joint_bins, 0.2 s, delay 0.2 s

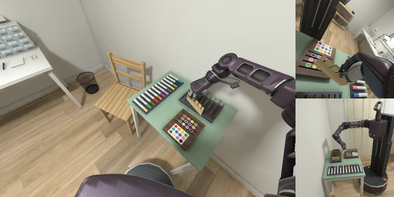R joints 91 34 -102 70 132 -80 -97, 512 -114 144, 4 1 -100, -56 83 -2, 0, tips 13 33 104, 21 44 106, 5 45 105, -8 36 47, -18 35 43. Torso joints 657. Base. Camera 123 19 571, 59 17 -79, 28 -96 0

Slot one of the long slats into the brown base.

137 116 93 131 144 137 98 0 128 128 128 128 128 128 128 128 128 128 128 128 128 128 128 128 128 128 128
